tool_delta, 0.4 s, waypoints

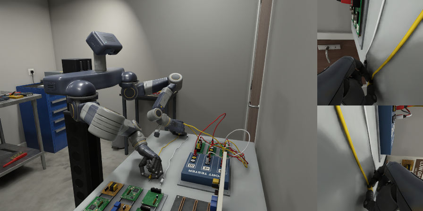R -38 506 734, -14 71 -69, 98 0 -20, 0, tips 17 37 106, 19 59 108, 6 44 67, -10 40 60, -20 38 54. L 129 506 1192, 23 72 66, -94 0 33, 0, tips 17 -36 106, 19 -58 108, 7 -45 63, -10 -43 56, -21 -38 53. Base. Camera 508, 0 26 97, 100 0 0

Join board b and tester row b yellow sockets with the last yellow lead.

R457510424501547503501t504524481i506475481m500500500r500500500l500500500 L461488421499546512501t504475481i506526479m500500500r500500500l501500500
